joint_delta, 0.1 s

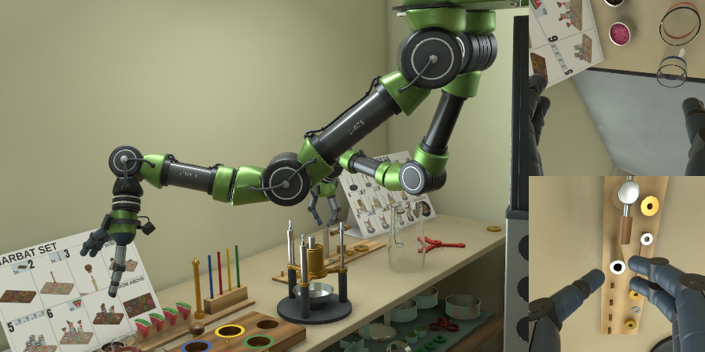R joints 27 16 83 13 -64 159, 577 -452 139, -4 0 -100, -99 14 4, 23, tips 0 -21 145, 12 19 147, -12 19 147. L joints 20 45 58 -27 -101 -46, 728 505 276, 47 14 -87, -80 49 -35, 126, tips 0 75 145, 12 -74 147, -12 -74 147. Torso joints 752. Base. Camera -213 1584 744, 44 -88 -20, -90 -43 -5

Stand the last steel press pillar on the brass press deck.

R497502460498534495500t500500500i500501500m500500500 B500500500
